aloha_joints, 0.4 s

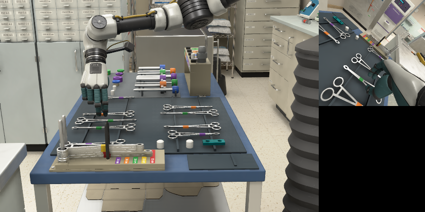R joints 15 62 53 95 -76 -79, 362 -622 52, 0 0 -100, 76 65 0, 25, tips 15 27 124, 24 67 125, 6 67 125, -10 40 66, -21 39 60. Torso joints 425. Base. Camera 1182 181 426, -77 -56 -31, -58 81 -1
[0.267, 1.078, 0.917, 1.655, -1.333, -1.374, 0.26, 0.015, 0.027, 0.124, 0.024, 0.067, 0.125, 0.006, 0.067, 0.125, -0.010, 0.040, 0.066, -0.021, 0.039, 0.060, 0.425, 0.000, 0.000, 0.000]

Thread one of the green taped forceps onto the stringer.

[0.361, 1.004, 0.781, 1.566, -1.349, -1.465, 0.25, 0.015, 0.027, 0.124, 0.024, 0.067, 0.125, 0.006, 0.066, 0.125, -0.010, 0.040, 0.065, -0.021, 0.039, 0.060, 0.425, 0.000, 0.000, 0.000]
